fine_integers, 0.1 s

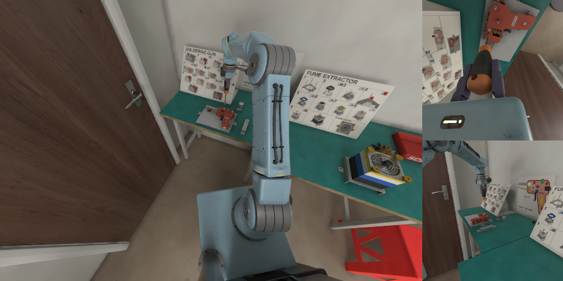R 684 -18 228, 0 1 -100, -100 6 0, 33. Head -9 55. Camera 11 174 687, 57 -9 -82, -15 -99 0
68393,-1773,22849,-21471,22836,21,3273,-1488,9600

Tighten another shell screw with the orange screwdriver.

68892,-1936,22947,-26072,17319,35,3,-1496,9600
